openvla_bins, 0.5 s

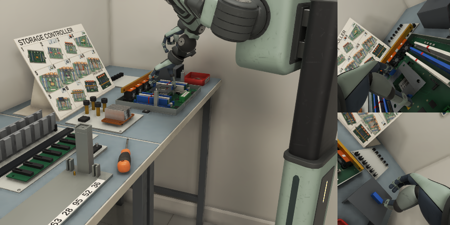R 11 -284 1721, -3 93 36, -93 -16 32, 28, tips 12 19 104, 20 60 105, 5 59 105, -8 34 56. L -21 -112 1499, -2 93 36, 93 15 -34, 78, tips 13 6 105, 18 -85 106, 3 -84 106, -10 -81 102. Base. Camera 481, 2 -93 -36

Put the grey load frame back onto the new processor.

128 128 128 128 128 128 89 128 128 128 128 128 128 128 128 128 128 128 128 128 135 131 128 128 128 201 128 128 128 128 128 128 128 128 128 128 128 128 128 128 128
